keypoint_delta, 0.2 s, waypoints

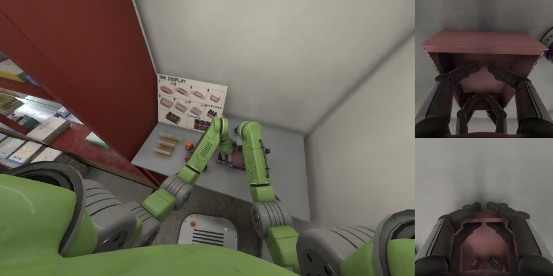R 227 690 323, 22 97 -7, -29 0 -96, 8, tips 18 -12 147, 18 12 147, -18 12 147, -18 -12 147. L 133 697 353, 33 94 -9, 28 -1 96, 12, tips 18 13 146, 18 -15 146, -18 -65 146, -18 65 146. Base. Camera 720, 0 82 57, 100 0 0

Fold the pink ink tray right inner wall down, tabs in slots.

R501501500511497498511497498t500500500i500500500m500500500r500500500 L498509499501501501499500493t501501502i500499502m500499500r500500500 B500500500
